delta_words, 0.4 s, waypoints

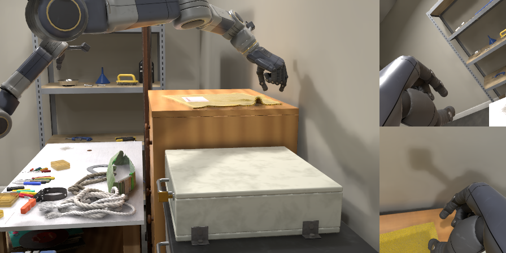R 261 127 1294, 16 94 31, 90 0 -44, 21, tips 15 22 124, 15 72 126, 6 44 75, -10 41 66, -22 39 60. L -487 65 1554, -22 71 67, 22 71 -67, 7, tips 15 -31 124, 16 -63 125, 7 -43 74, -10 -40 66, -21 -39 59. Camera 1236, 0 19 98, 100 0 0

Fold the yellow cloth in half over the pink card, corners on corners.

R right 5 down 42 away 8 tipaway 0 open 1t500500500i500499500m500500500r500500500l500500499 L right 1 open 1t501500500i500500500m500500500r500500499l500500499
